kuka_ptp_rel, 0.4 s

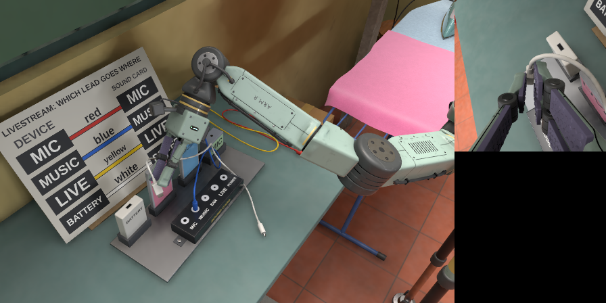R joints -72 105 77 65 127 101 -42, 699 547 183, -3 71 -71, 84 -37 -40, 8. Torso joints 575. Base. Camera 264 913 810, 42 -57 -71, -80 -60 1

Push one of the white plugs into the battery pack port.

PTP_REL {A1 9.92, A2 -1.10, A3 -0.38, A4 -18.42, A5 5.19, A6 -4.93, A7 -17.51}
GRIP(0.0)
